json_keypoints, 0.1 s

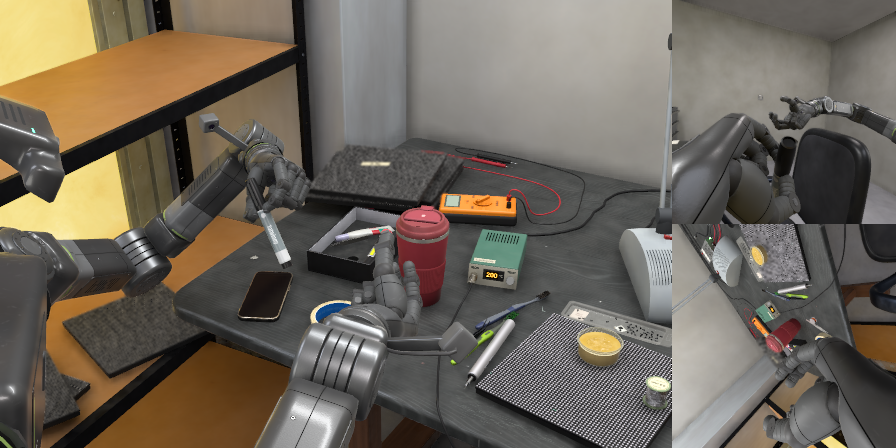R 532 -56 1112, 31 87 38, 37 26 -89, 40, tips 15 19 125, 24 75 125, 6 74 125, -10 40 66, -22 39 59. L 425 218 1047, -37 -80 -47, -54 60 -59, 4, tips 18 -33 106, 18 -59 109, 7 -45 63, -10 -43 56, -22 -42 51. Camera 304 -763 1546, 20 86 -46, 97 -25 -4
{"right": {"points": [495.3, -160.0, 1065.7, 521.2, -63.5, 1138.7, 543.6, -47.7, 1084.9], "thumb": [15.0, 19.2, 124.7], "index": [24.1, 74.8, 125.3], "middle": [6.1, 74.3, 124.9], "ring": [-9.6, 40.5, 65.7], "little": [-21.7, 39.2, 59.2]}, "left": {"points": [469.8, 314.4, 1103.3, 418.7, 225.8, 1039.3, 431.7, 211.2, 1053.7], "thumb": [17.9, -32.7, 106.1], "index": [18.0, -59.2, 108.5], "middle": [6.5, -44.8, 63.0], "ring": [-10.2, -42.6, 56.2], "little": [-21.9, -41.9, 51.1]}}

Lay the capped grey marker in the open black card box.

{"right": {"points": [495.3, -159.9, 1065.6, 521.2, -63.5, 1138.7, 543.6, -47.7, 1085.0], "thumb": [15.1, 19.3, 124.8], "index": [24.4, 75.3, 125.7], "middle": [6.2, 74.3, 124.9], "ring": [-9.7, 40.5, 65.5], "little": [-21.3, 39.2, 58.8]}, "left": {"points": [461.6, 344.5, 1104.2, 423.0, 261.0, 1026.5, 432.8, 248.1, 1038.2], "thumb": [17.3, -39.6, 102.2], "index": [20.1, -48.1, 101.6], "middle": [6.5, -44.9, 63.0], "ring": [-10.5, -42.1, 55.7], "little": [-21.5, -41.9, 51.1]}}
